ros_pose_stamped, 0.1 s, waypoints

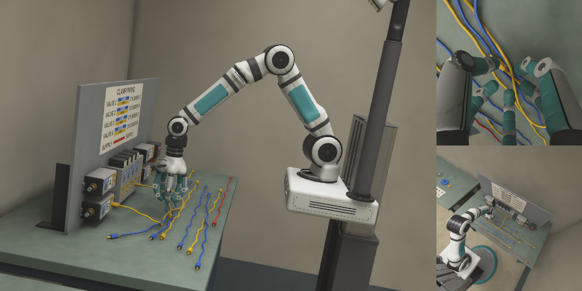R 565 121 70, -1 5 -100, 14 -99 -5, 39, tips 0 -34 147, 23 -8 147, 14 20 147, -14 19 147, -24 -7 147. Base. Camera 285 1620 565, 9 -98 -19, -98 -12 15
pose: {position: {x: 0.5647, y: 0.1209, z: 0.0696}, orientation: {x: -0.997, y: -0.068, z: 0.002, w: 0.025}}
gripper: {position: 0.0391}
thumb: {thumb_x: 0.0000, thumb_y: -0.0342, thumb_z: 0.1469}
index: {index_x: 0.0232, index_y: -0.0077, index_z: 0.1468}
middle: {middle_x: 0.0141, middle_y: 0.0201, middle_z: 0.1467}
ring: {ring_x: -0.0140, ring_y: 0.0194, ring_z: 0.1471}
little: {little_x: -0.0235, little_y: -0.0072, little_z: 0.1471}
base: {forward: 0.0000, left: 0.0000, turn_left: 0.000}

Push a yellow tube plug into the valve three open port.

pose: {position: {x: 0.5495, y: 0.1184, z: 0.0705}, orientation: {x: -0.993, y: -0.116, z: 0.004, w: 0.025}}
gripper: {position: 0.0395}
thumb: {thumb_x: 0.0000, thumb_y: -0.0343, thumb_z: 0.1469}
index: {index_x: 0.0231, index_y: -0.0078, index_z: 0.1468}
middle: {middle_x: 0.0143, middle_y: 0.0195, middle_z: 0.1474}
ring: {ring_x: -0.0139, ring_y: 0.0193, ring_z: 0.1471}
little: {little_x: -0.0235, little_y: -0.0071, little_z: 0.1471}
base: {forward: -0.0001, left: 0.0002, turn_left: 0.001}
